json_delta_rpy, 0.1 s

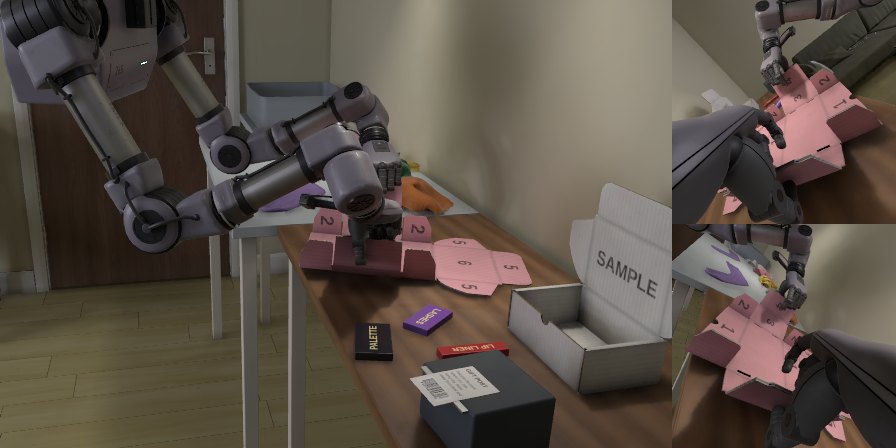R 539 -147 76, 6 24 -97, 23 94 25, 25, tips 15 18 109, 23 73 109, 5 44 75, -11 40 66, -27 37 60. L 539 147 75, 6 -25 -97, -24 94 -25, 25, tips 15 -19 108, 23 -74 109, 5 -44 75, -11 -40 67, -27 -38 59. Base. Camera 573 -1267 508, -8 94 -32, 100 9 3

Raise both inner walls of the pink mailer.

{"right": {"position": {"x": -0.1, "y": 13.3, "z": 8.0}, "rotation": {"roll": 1.1, "pitch": -0.3, "yaw": 0.0}, "grip": 0.25}, "left": {"position": {"x": -0.1, "y": -13.6, "z": 8.3}, "rotation": {"roll": -1.1, "pitch": -0.3, "yaw": 0.1}, "grip": 0.25}}
